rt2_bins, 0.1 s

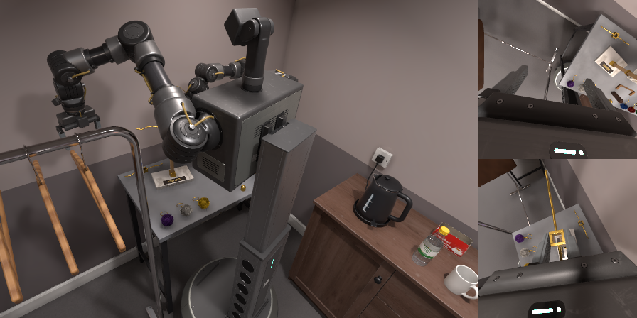R 504 -42 355, 27 60 -76, 91 -41 0, 27. L 536 337 411, 0 0 -100, 0 -100 0, 110. Base. Camera -407 685 1038, 45 -66 -60, -77 -63 10

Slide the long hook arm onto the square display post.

0 129 127 126 128 128 128 254 128 128 128 128 128 128 0 128 128 128
